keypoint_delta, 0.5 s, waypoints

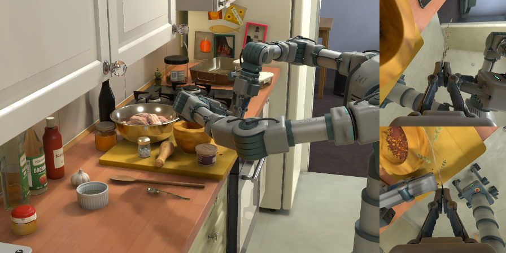R 157 601 1770, -23 97 -8, 82 24 51, 1. L 121 595 1783, 62 39 68, 32 -92 23, 3. Base. Camera 741, 0 34 94, 100 1 0

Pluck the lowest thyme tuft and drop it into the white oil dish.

R501500502504502503497500498 L448484461496507499499499501 B501500500
